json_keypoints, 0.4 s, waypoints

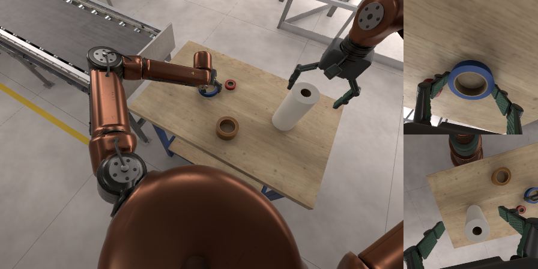R 581 -94 332, 0 0 -100, 0 100 0, 138. L 676 337 20, 34 5 -94, -15 99 0, 111. Camera 80 31 817, 37 22 -90, 50 -86 0
{"right": {"points": [581.1, -94.6, 451.5, 581.0, -173.4, 331.4, 581.1, -15.4, 331.6]}, "left": {"points": [635.7, 330.2, 132.3, 666.7, 401.3, 19.8, 686.2, 272.2, 19.4]}}

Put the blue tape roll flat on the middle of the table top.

{"right": {"points": [581.1, -94.5, 451.5, 581.0, -173.3, 331.4, 581.1, -15.3, 331.6]}, "left": {"points": [635.6, 329.9, 171.1, 667.7, 393.7, 58.7, 685.1, 279.2, 58.3]}}
